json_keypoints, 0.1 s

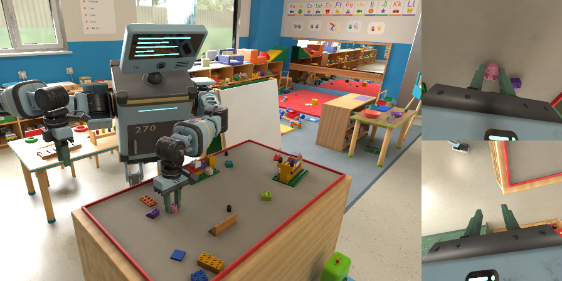R 419 -369 168, 1 0 -100, 92 39 0, 42. L 600 -54 27, 0 0 -100, 41 -91 0, 30. Base. Camera 1383 -243 598, -85 35 -38, 37 93 2
{"right": {"points": [418.7, -369.0, 287.6, 390.6, -381.2, 167.5, 448.2, -357.1, 167.8]}, "left": {"points": [599.4, -53.9, 147.1, 610.2, -76.9, 27.2, 589.8, -31.3, 27.1]}, "base": [0.0, 0.0, 0.000]}

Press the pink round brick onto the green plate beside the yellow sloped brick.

{"left": {"points": [592.6, -47.5, 162.1, 597.2, -56.7, 42.2, 589.0, -38.4, 42.1]}, "base": [0.0, -0.1, 0.000]}
